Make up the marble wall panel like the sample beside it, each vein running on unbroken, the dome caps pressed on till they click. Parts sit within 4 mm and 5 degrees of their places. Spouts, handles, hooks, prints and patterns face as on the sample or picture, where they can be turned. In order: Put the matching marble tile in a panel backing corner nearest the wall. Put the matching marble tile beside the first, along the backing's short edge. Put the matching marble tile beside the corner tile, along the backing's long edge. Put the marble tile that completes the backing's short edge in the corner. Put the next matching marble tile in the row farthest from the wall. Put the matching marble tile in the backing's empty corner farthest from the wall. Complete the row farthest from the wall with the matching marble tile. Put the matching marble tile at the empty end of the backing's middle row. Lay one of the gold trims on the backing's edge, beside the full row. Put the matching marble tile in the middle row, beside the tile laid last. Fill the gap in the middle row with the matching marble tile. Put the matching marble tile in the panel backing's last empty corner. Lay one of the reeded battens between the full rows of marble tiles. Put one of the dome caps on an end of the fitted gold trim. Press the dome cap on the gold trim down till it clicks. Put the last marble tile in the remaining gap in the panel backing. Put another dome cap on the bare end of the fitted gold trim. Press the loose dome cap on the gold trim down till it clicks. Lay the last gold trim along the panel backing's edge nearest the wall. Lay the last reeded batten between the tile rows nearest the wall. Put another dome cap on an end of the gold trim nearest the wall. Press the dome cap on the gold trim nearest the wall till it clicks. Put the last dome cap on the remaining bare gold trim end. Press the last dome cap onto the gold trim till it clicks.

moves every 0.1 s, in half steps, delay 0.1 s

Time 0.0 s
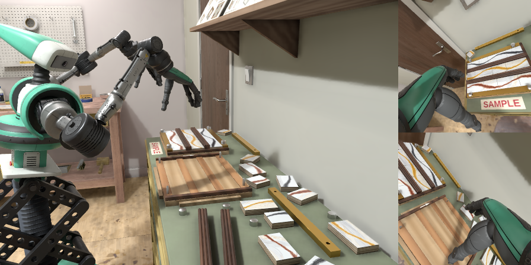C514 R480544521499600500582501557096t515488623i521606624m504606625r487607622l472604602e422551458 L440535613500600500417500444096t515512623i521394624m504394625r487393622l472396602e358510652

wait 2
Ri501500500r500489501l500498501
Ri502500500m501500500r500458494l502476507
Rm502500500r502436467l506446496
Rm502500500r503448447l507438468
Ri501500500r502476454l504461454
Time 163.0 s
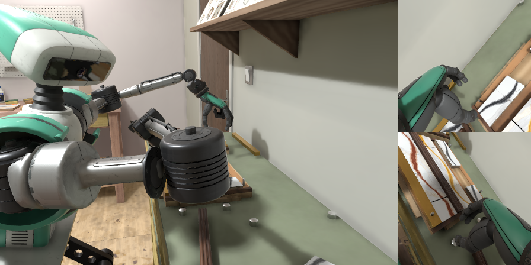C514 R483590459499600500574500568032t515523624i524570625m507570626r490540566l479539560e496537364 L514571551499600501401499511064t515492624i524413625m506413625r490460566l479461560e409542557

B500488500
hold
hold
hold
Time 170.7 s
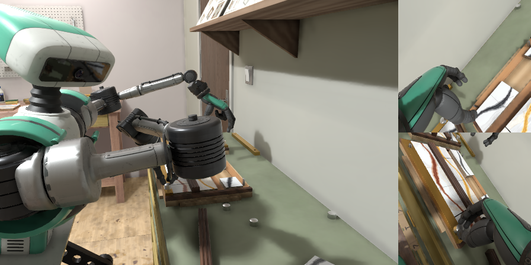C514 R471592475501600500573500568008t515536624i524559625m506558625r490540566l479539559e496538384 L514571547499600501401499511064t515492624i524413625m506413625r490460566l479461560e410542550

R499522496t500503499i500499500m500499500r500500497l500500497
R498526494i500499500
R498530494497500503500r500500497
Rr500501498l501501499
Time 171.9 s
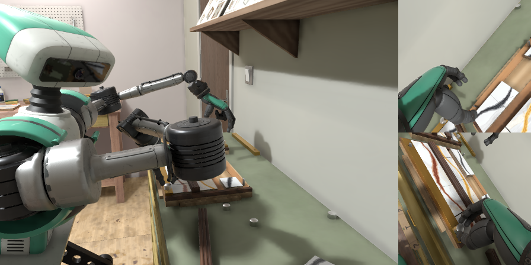C514 R471592475500600499573501568019t515530624i524564625m506564625r490541563l479539558e496538384 L514571547499600501401499511064t515492624i524413625m506413625r490460566l479461560e410542550

hold
R500502500r500500502
R500504500r500499501l500500501
R500512500r500499501
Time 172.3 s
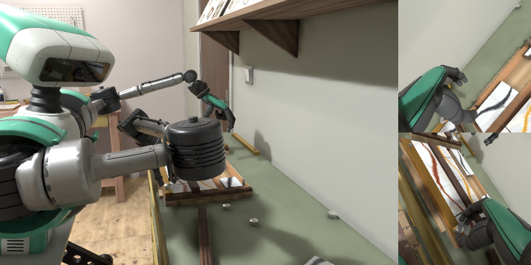C514 R471593475500600499573501568025t515527624i524567625m506567625r490541565l479539559e496538384 L514571547499600501401499511064t515492624i524413625m506413625r490460566l479461560e410542550

R500516500t500504500i500498500m500497500e500498500
R497514499t500506500i500496500m500495500
R499506498i500496500
Ri500496500m500495500
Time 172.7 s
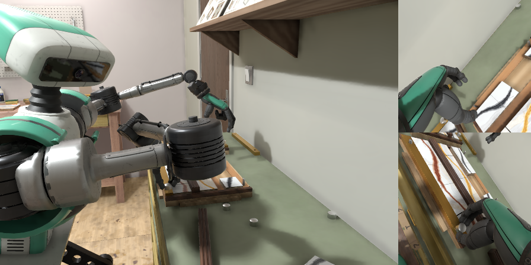C514 R471595475500600499573501568018t515531625i524564625m506564625r490540566l479539560e496538384 L514571547499600501401499511064t515492624i524413625m506413625r490460566l479461560e410542550

R500500500t500502499i499500500m500499499
Rt500504499i499499500m500499499r500500498l500500498
R500496500r500500497l501500497
R500494500t500505499i500497499m500497499
R500492500r500500497l501501498
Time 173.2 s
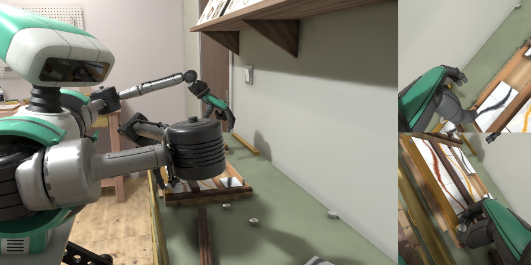C514 R471595475500600499573501568017t515532624i523564626m506563625r490540564l479539558e496538384 L514571547499600501401499511064t515492624i524413625m506413625r490460566l479461560e410542550

Rr500501498l500501498
hold
hold
R499478498t500503499i500499500m500499500
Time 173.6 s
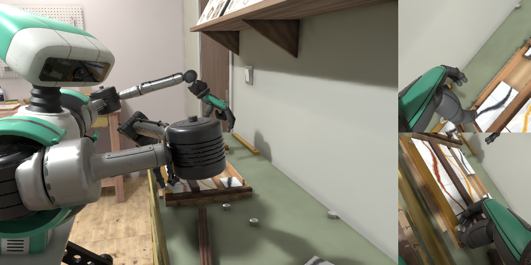C514 R471594475500600499573501568014t515533624i524562625m506562625r490541561l479540556e496538384 L514571547499600501401499511064t515492624i524413625m506413625r490460566l479461560e410542550

R505460494500498500500t500501500i500499500
R523460474499488498500t500496500i500502500m500502500r500500501l500500501
R543472451499476498500t500494500i500504500m500504500r500500502l500500502
R558486432499468498500t500490500i500509500m500508500r500499503
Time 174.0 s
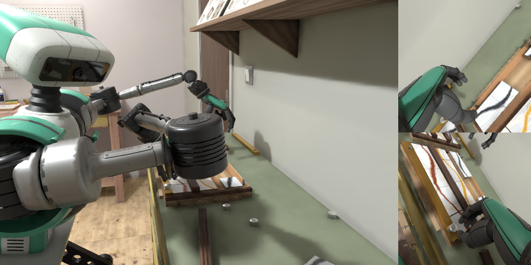C514 R474588472501600499569500572015t515533624i524562625m506562625r491541562l479540556e497536381 L514571547499600501401499511064t515492624i524413625m506413625r490460566l479461560e410542550

R565496425498464501500t500496500i500503500m500503500r500500502l500500502
R567500425497462499500t500493501i500506501m500506501r500500502e489512376
R565500425499462498500t500497500i500502500m500503500r499500502e478512383
R565500425499462498500t500494500i500505500m500506500l500499501e471512394
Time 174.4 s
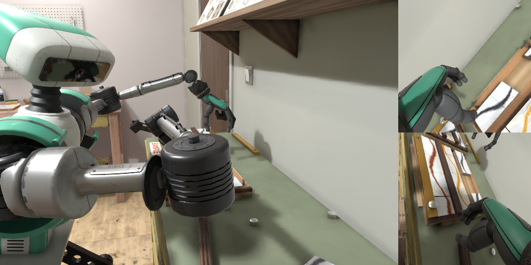C514 R487587457502600498548501588029t515525624i524569625m506569625r491541565l479540558e497539356 L514571547499600501401499511064t515492624i524413625m506413625r490460566l479461560e410542550

R564502423497462499500t500498500i500501500m500501500
R567500425499462496500t500496500i500504500m500504500
R567500425499462496500l501500501
R567500425499462498500t500496500i500505500m500505500
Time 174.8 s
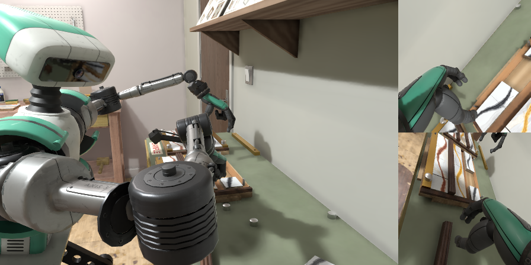C514 R501587441504600499523500597037t515521624i524573625m506573625r490540566l478539559e490542335 L514571547499600501401499511064t515492624i524413625m506413625r490460566l479461560e410542550

R566500423499462498500t500498500i500502500m500502500
R564500423499462496500t500496500i500504500m500504500
R565500425499462496500i500502500m500502500
R565500425499460498500t500495500i500504500m500504500
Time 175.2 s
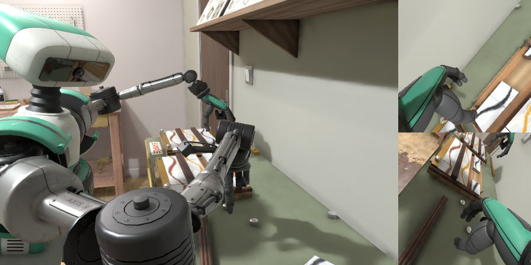C514 R515587426506600500496500600045t515517624i524577625m506577625r490540566l479539560e484546325 L514571547499600501401499511064t515492624i524413625m506413625r490460566l479461560e410542550

R567500425499460498500t500498500i500502500m500502500e497504497
R567500425499462496500t500496500i500504500m500504500
R565498425499462496500t500498500i500502500m500502500
R565500425499462498500t500496500i500504500m500504500
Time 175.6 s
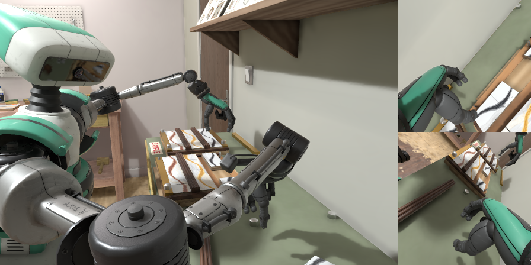C514 R529587410507600502469500595052t515513624i524580625m506581625r490540566l479539560e483548324 L514571547499600501401499511064t515492624i524413625m506413625r490460566l479461560e410541550

R565500427501462497500t500498500i500502500m500502500
R567500425501462496500t500496500i500504500m500504500
R563502428499462496500t500498500i500502500m500502500e528494542
R556516437499466498500t500496500i500503500m500503500e526494544
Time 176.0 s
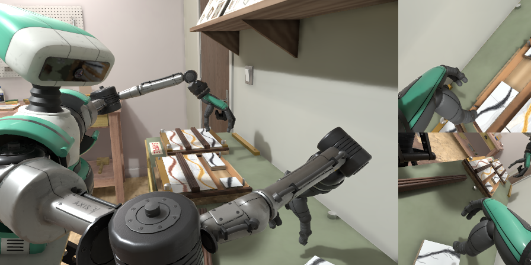C514 R542587395507600506445499583059t515510624i524584625m506584625r490540566l479539560e486549328 L514571547499600501401499511064t515492624i524413625m506413625r490460566l479461560e410542550

R547532448499474498500i500502500
R530542468497484499500
R513542488497492497500
R503526497
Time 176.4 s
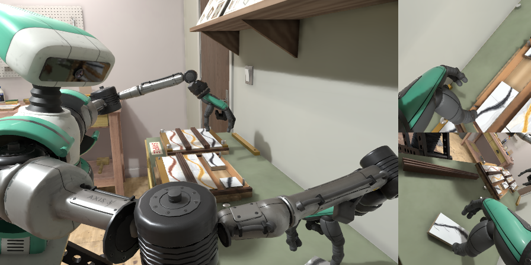C514 R551593386506600507432499573064t514507624i524586625m506586625r490540566l479539560e491549336 L514571547499600501401499511064t515492624i524413625m506413625r490460566l479461560e410542550

hold
hold
hold
R501516504
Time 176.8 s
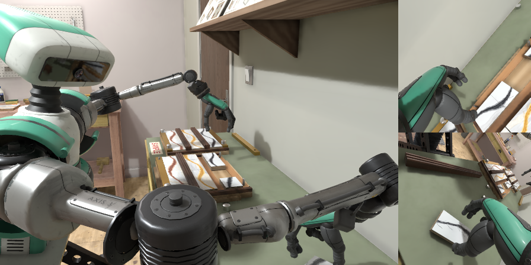C514 R551595385507599507431500573064t514507624i524586625m506586625r490540566l479539560e491550336 L514571547499600501401499511064t515492624i524413625m506413625r490460566l479461560e410542550

R501532504t501503500i500498500m500498500
R501540504t501505500i500497500
R501534502t500503500
R501522502t500505500i500495500m500495500
